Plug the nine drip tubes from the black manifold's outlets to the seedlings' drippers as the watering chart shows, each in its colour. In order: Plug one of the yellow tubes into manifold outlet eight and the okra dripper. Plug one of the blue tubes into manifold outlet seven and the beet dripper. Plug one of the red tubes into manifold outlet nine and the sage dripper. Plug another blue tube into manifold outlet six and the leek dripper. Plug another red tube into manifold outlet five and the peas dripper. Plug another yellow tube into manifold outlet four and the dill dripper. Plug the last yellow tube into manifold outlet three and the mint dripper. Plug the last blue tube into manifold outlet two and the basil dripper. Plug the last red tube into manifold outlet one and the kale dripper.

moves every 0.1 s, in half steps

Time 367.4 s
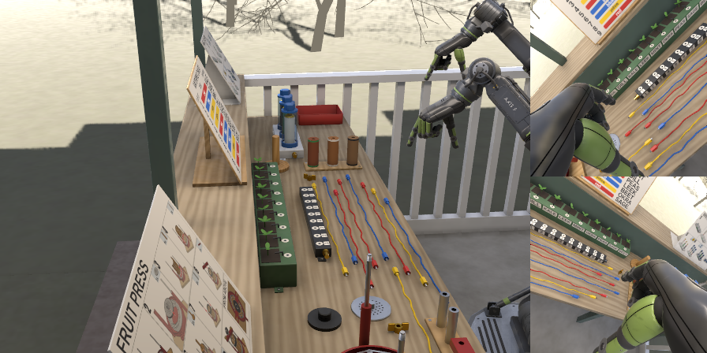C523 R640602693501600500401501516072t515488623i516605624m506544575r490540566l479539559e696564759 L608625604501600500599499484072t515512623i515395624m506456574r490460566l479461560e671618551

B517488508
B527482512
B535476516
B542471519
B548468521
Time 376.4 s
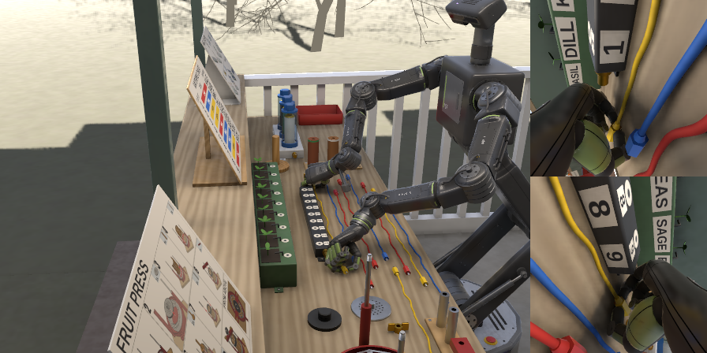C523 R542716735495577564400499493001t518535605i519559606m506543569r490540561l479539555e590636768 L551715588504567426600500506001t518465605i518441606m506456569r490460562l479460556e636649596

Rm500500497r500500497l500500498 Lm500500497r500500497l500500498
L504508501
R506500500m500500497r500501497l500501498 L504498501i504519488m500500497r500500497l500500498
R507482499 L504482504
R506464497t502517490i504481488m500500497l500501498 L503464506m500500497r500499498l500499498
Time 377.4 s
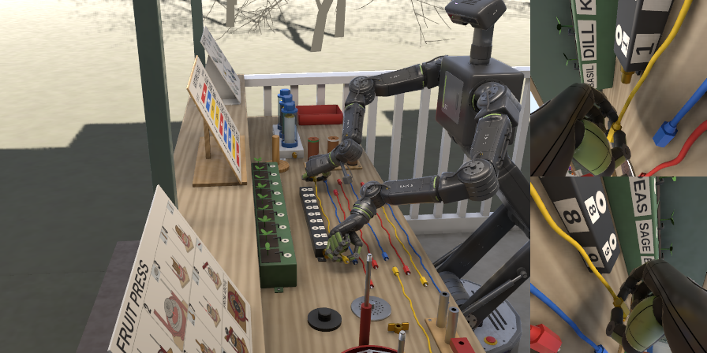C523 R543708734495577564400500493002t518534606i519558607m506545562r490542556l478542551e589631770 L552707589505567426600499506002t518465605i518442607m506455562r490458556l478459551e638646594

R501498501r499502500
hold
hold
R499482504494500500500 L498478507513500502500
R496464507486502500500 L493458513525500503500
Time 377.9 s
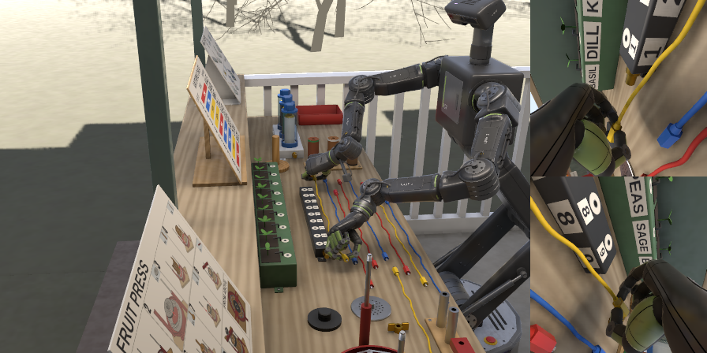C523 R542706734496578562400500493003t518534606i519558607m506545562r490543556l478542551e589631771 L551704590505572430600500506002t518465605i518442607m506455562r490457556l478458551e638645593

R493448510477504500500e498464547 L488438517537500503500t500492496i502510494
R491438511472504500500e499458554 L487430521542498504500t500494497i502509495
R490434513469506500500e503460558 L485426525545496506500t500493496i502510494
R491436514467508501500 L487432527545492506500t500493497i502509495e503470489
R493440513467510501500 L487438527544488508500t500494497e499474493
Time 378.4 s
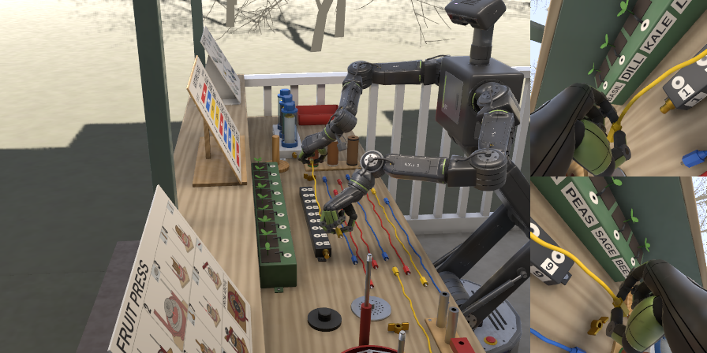C523 R540690736498592538400499499003t518534606i519558607m506545562r490543556l478542551e589620786 L547687597503593464599502511002t518465605i519442607m506455562r490457556l478458551e641636589

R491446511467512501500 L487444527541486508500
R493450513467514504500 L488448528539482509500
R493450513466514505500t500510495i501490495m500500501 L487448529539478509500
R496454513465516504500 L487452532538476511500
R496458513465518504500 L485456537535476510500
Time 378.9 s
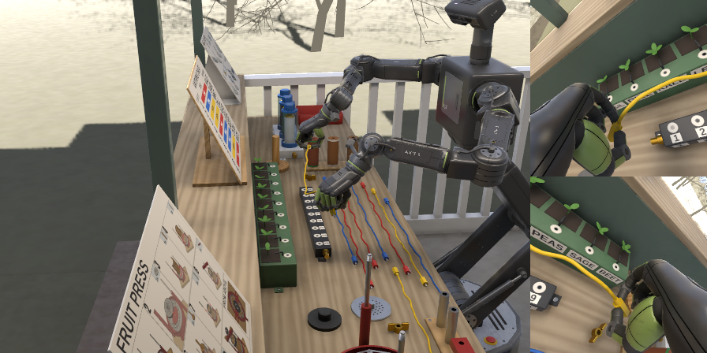C523 R537678738499599510401497512003t518534606i519558607m506545563r490543556l478542551e594617800 L543676606498600497596503529002t518465605i519442607m506455562r490457556l478458551e640633588

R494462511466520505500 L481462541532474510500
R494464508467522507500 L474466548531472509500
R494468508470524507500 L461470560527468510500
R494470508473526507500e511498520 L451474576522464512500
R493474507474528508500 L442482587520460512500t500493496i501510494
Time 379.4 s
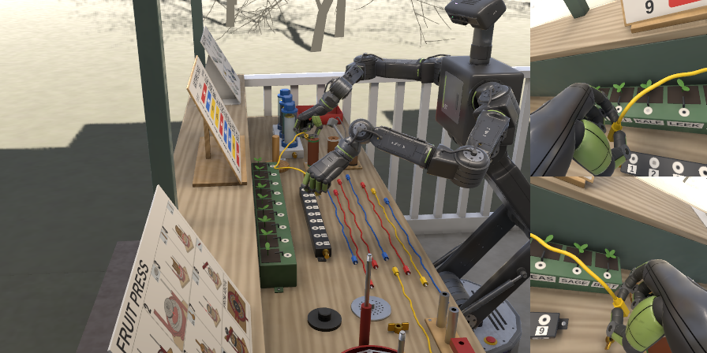C523 R535668739490597480407498537003t518534606i519558607m506545563r490543556l478542551e598618808 L531667624482596523581501559002t518465605i519442607m506455562r490457556l478458551e630637594

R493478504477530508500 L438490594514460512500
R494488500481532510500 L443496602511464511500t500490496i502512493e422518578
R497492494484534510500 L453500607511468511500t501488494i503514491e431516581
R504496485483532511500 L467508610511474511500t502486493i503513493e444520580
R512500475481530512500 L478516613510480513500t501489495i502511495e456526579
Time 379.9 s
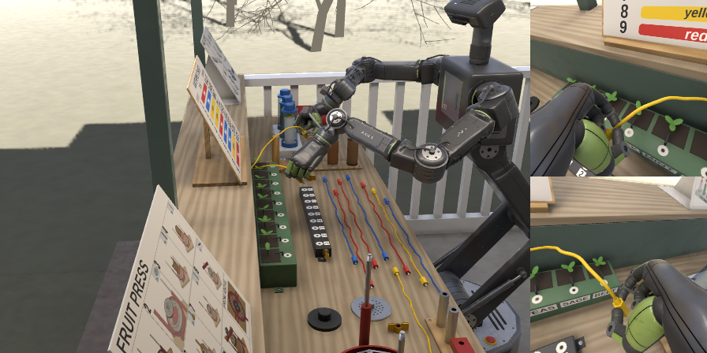C523 R533666736473591468423500564003t518534606i519558607m506545563r490543556l478542551e597620806 L517668653465590526560500580000t518461603i519447605m506455562r490457556l478458551e611642615

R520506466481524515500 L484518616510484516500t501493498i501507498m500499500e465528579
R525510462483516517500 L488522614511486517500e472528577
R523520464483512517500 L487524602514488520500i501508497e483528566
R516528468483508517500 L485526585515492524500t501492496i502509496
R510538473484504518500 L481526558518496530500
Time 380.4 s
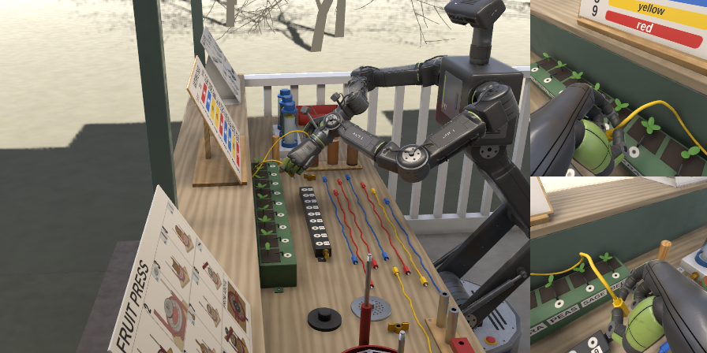C523 R537671726455579458432500573003t518534606i519558607m506545563r490543556l478542551e596629801 L511674680446578532551500586000t518462605i519447607m506454562r490457556l478458551e605650634

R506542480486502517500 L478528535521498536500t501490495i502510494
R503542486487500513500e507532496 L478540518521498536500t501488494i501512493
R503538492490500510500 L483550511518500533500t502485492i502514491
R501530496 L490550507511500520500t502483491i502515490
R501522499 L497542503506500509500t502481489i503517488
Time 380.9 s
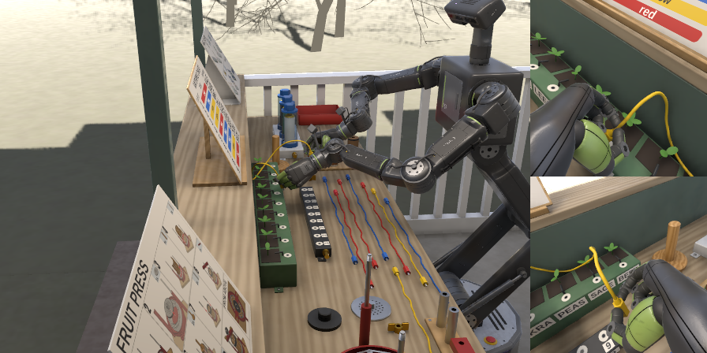C523 R537681723448571452432500574003t518534606i519558607m506545563r490543556l478542551e598637800 L506686685428556541550500587000t518462605i519447607m506454562r490457556l478458551e611661638

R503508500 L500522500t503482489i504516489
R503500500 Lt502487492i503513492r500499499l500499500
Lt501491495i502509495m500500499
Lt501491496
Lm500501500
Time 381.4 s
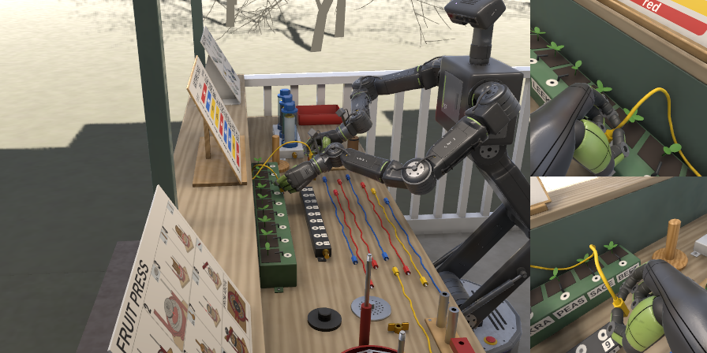C523 R537682723448571452432500574003t518534606i519558607m506545563r490543556l478542551e598638800 L505688685428555542550500587000t517462606i519447607m506454561r490456555l478457550e612663639

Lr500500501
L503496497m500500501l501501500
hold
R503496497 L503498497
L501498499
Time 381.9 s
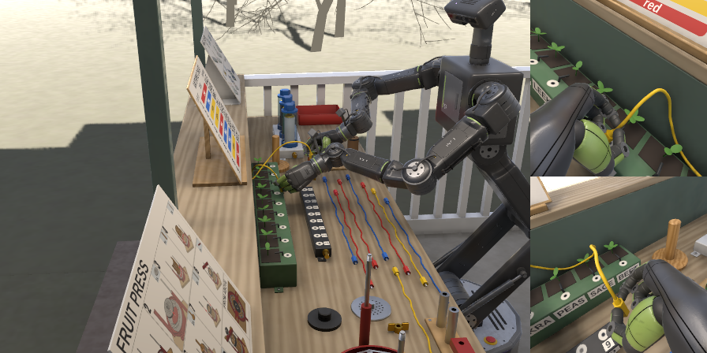C523 R537682723448571452432500574003t518534606i519558607m506545563r490543556l478542551e598638800 L506688685428555541550500587000t517462606i519447607m506455562r490456556l478458550e612663639

hold
hold
R501498501
R501494504504498499500 L504490496496502496500
R501486510510496493500 L510480490489504486500e488476481
R501478516514494486500 L517468480485508476500
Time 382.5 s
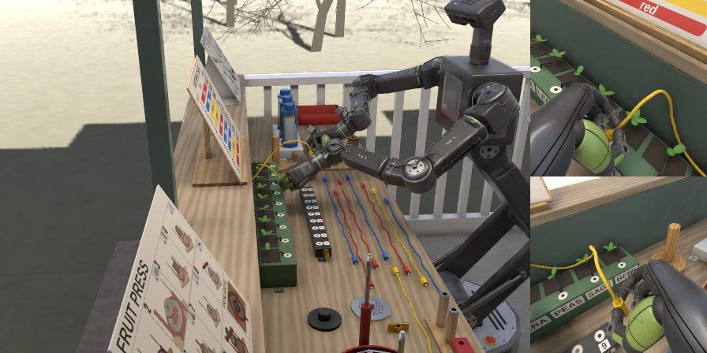C523 R537681725452575455431499572003t518534606i519558607m506545563r490543556l478542551e597637800 L507685683433563540552501586000t517462606i519447607m506455562r490456556l478458550e610660637

R501472521519490482500 L522460473479512467500t501489494i502510494
R502470523523486481500e494452511 L525456468475514466500t502487493i503512493
R504474524523484481500e496454510 L529460464476516467500t502485491i503514491
R502478525524482482500e497458508 L533466448478518471500t502486492
R502484525523480483500 L541472424476522473500t502485491
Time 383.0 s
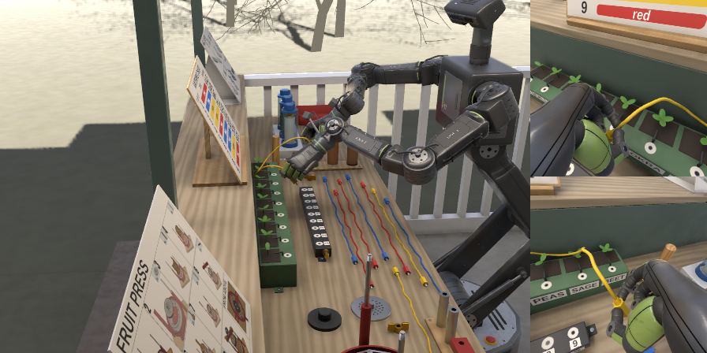C523 R538675732472590467421498561003t518534606i519558607m506545563r490543556l478542551e596625804 L515676671460586531564502577000t518462606i519447607m506455562r490456556l478458550e607649627

R504488524520478486500 L547480405478524477500t502483490i503516490
R505492523519474488500 L548488395483526483500t503481488i504517488
R507498518520474489500 L548494392486526488500e557472412
R507502516521474490500 L548494392486526488500t502484490i503515490
R507508510521474490500 L550494390486526488500t501488493i502511493m500500499r500500499l500499500
